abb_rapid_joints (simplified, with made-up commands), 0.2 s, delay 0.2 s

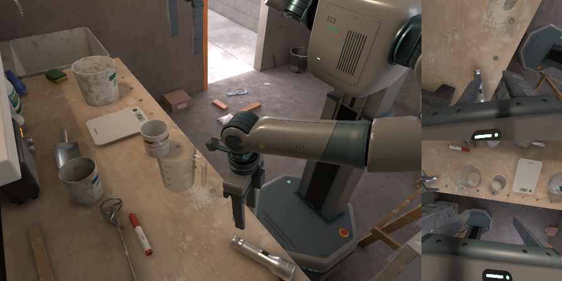R joints 121 37 -97 99 -64 98 -118, 570 -196 1266, 0 0 -100, 0 -100 0, 128. L joints 95 32 -109 95 93 -81 2, 621 199 957, -6 11 -99, -87 -50 0, 63. Torso joints 768. Camera 934 521 1584, -40 -64 -65, -85 53 1
T_ROB_R: MoveAbsJ [121.3,37.3,-97.4,98.6,-63.8,97.9,-118.5], v10, fine, tool0;
T_ROB_R: g_MoveTo 128.0;
T_ROB_L: MoveAbsJ [95.3,32.0,-108.6,94.8,93.2,-81.0,1.6], v10, fine, tool0;
T_ROB_L: g_MoveTo 63.0;
Set_torso [767.8];

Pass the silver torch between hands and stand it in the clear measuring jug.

T_ROB_L: MoveAbsJ [95.1,35.2,-109.7,91.7,92.2,-82.9,-7.8], v200, fine, tool0;
